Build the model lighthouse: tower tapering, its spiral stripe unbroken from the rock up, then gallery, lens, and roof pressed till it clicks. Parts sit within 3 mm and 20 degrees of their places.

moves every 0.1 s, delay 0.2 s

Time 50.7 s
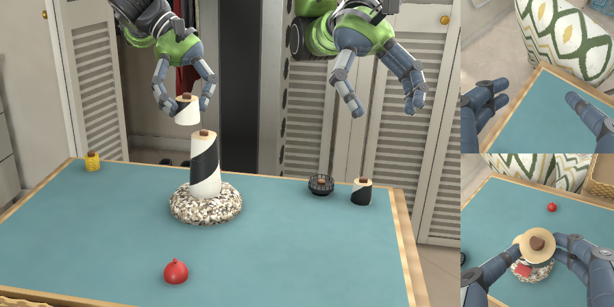C526 R481572450517572433403498474035t500474645i512526646m488527647e442560564 L553556408519571432404500473072t500545645i512456647m488456647e547560525

R508507498
R504508500
R501508500
R500508501
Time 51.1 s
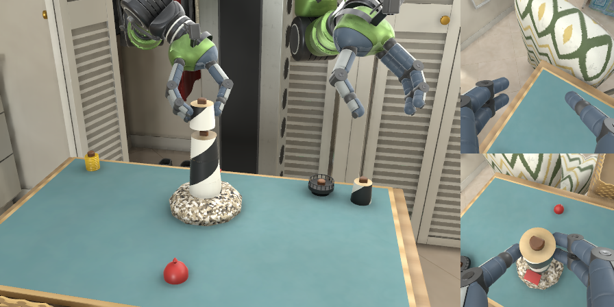C526 R486573448517572433403498474035t500474645i512526646m488527647e443560562 L553556408519571432404500473072t500545645i512456647m488456647e547560525

R499508501
R499508501
R499508501
R500506501
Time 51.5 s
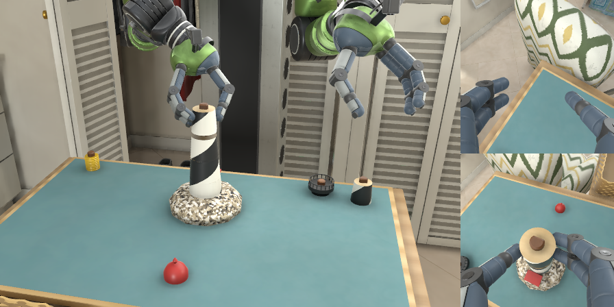C526 R487576447517572432404498474035t500474645i512526646m488527647e443560562 L553556408519571432404500473072t500545645i512456647m488456647e547560525

R500504501
hold
R500501501501500500500
hold
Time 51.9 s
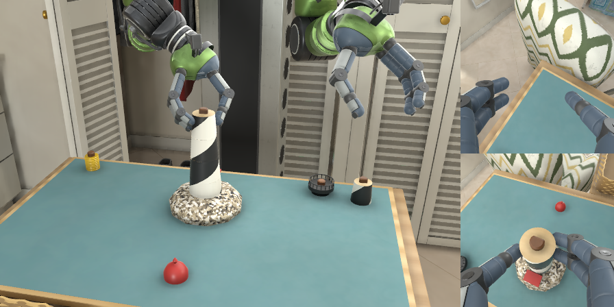C526 R487578447517572432404498474035t500474645i512526646m488527647e443560562 L553556408519571432404500473072t500545645i512456647m488456647e547560525

hold
hold
Rt500515496i500486496m500486496
Rt500505499i500495499m500495499
Rt500499500i500501500m500501500
